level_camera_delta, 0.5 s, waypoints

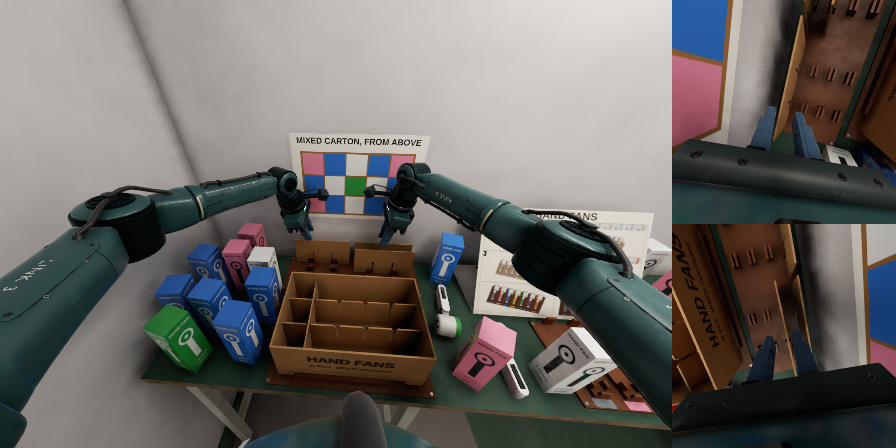R 139 422 507, -20 98 8, 7 -7 100, 24. L -84 432 548, 23 94 24, -7 26 -96, 24. Base. Head 5 36. Camera 575, 0 59 81, 100 0 0

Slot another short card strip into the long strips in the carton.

R515530500500500500495 L500500499500500500500 B500500500
